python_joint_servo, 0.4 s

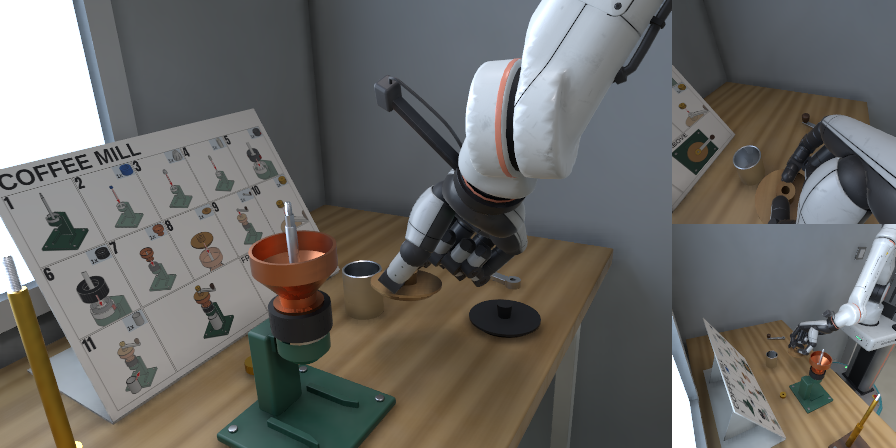R joints -29 15 135 117 -49 22, 560 89 875, 55 17 -82, 13 -99 -11, 10, tips 25 44 154, 25 85 157, 9 64 89, -14 60 80, -31 59 72. Torso joints 507. Base. Camera 230 577 1168, 62 -70 -35, -77 -64 -8
arm.servo_j([-0.499, 0.260, 2.355, 2.041, -0.854, 0.389])
arm.gripper.move(0.010)
arm.move_thumb(0.025, 0.044, 0.154)
arm.move_index(0.025, 0.085, 0.157)
arm.move_middle(0.009, 0.064, 0.089)
arm.move_ring(-0.014, 0.060, 0.080)
arm.move_little(-0.031, 0.059, 0.072)
torso.move(0.507)
base.move(0.000, 0.000, 0.000)

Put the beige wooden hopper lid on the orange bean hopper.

arm.servo_j([-0.406, 0.022, 2.474, 1.789, -0.565, 0.170])
arm.gripper.move(0.000)
arm.move_thumb(0.025, 0.051, 0.152)
arm.move_index(0.026, 0.078, 0.154)
arm.move_ring(-0.014, 0.060, 0.079)
